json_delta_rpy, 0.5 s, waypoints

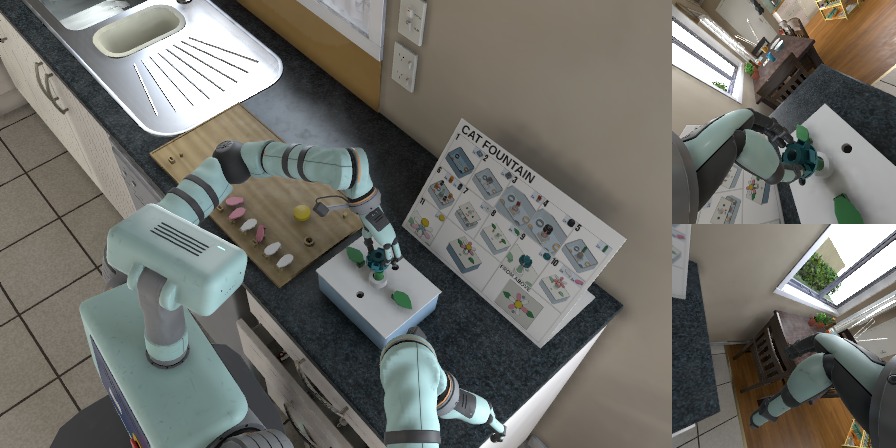R 365 -364 284, 0 0 -100, 64 -77 0, 81, tips 13 -10 103, 18 89 104, 3 90 105. L 501 9 173, 2 -2 -100, -19 98 -3, 32, tips 11 -15 105, 20 -58 105, 6 -61 105. Base. Camera 5 -535 1269, 35 48 -80, 81 -58 0

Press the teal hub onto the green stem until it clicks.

{"right": {"position": {"x": 0.0, "y": 0.9, "z": 0.3}}, "left": {"position": {"x": -0.2, "y": -4.7, "z": -10.4}, "rotation": {"roll": -0.5, "pitch": -0.1, "yaw": -0.9}, "grip": 0.21, "thumb": {"thumb_x": 2.0, "thumb_y": -13.5, "thumb_z": -2.6}, "index": {"index_x": -1.0, "index_y": 5.5, "index_z": -1.4}, "middle": {"middle_x": -0.3, "middle_y": 5.5, "middle_z": -1.5}}, "base": {"forward": 0.0, "left": 0.1, "turn_left": 0.0}}
